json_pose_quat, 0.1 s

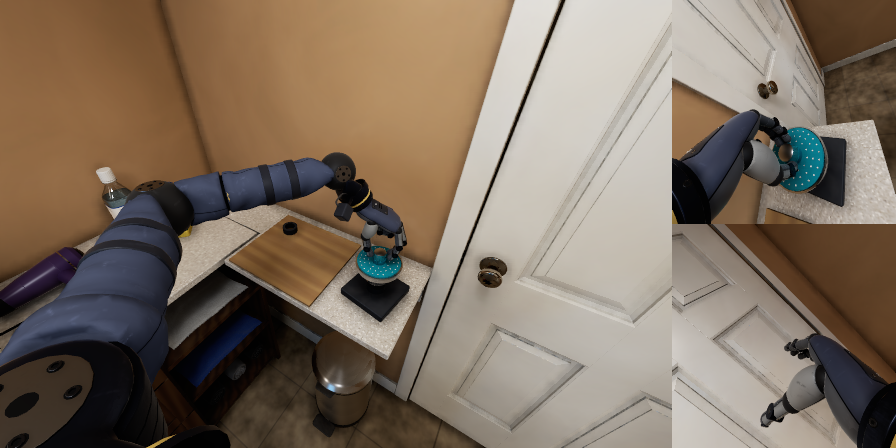R 518 -397 474, 98 22 2, 21 -96 18, 96, tips 15 -12 123, 21 106 124, 4 106 125, -13 107 122, -28 104 102. L 575 219 147, -1 1 -100, -48 88 1, 31, tips 16 -24 125, 24 -70 125, 6 -70 125, -10 -41 59, -22 -40 53. Base. Head 33 38. Camera 122 47 596, 66 43 -61, 55 -84 0
{"right": {"position": [0.518, -0.397, 0.474], "rotation": [0.016, -0.686, -0.139, -0.714], "gripper": 0.096, "thumb": [0.015, -0.012, 0.123], "index": [0.021, 0.106, 0.124], "middle": [0.004, 0.106, 0.125], "ring": [-0.013, 0.107, 0.122], "little": [-0.028, 0.104, 0.102]}, "left": {"position": [0.575, 0.219, 0.147], "rotation": [0.002, 0.247, -0.969, -0.005], "gripper": 0.031, "thumb": [0.016, -0.024, 0.125], "index": [0.024, -0.070, 0.125], "middle": [0.006, -0.070, 0.125], "ring": [-0.010, -0.041, 0.059], "little": [-0.022, -0.040, 0.053]}, "base": [0.000, 0.000, 0.000], "head": [0.578, 0.659]}

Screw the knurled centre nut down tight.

{"right": {"position": [0.519, -0.397, 0.473]}, "left": {"position": [0.574, 0.219, 0.148], "rotation": [-0.002, 0.411, -0.912, -0.003], "gripper": 0.032, "ring": [-0.010, -0.041, 0.064], "little": [-0.021, -0.039, 0.057]}}
